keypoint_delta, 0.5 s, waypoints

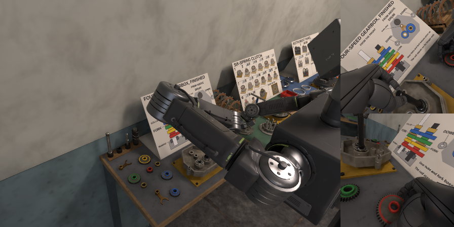R 307 813 918, -8 91 -41, -98 0 19, 47, tips 13 -1 105, 13 80 105, 6 37 63, -8 34 55, -18 33 50. L 183 679 778, -3 100 3, 48 4 -87, 2, tips 14 -29 105, 14 -50 106, 5 -38 53, -8 -36 47, -19 -35 43. Base. Camera 825, 2 57 82, 100 -3 0

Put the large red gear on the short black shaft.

R500501500492499499507498497t499504500i500496500m500500496r500500497l500500498 L500507499498499507502499499t501484494i501516494m500500500r500501501l501501500 B500500500
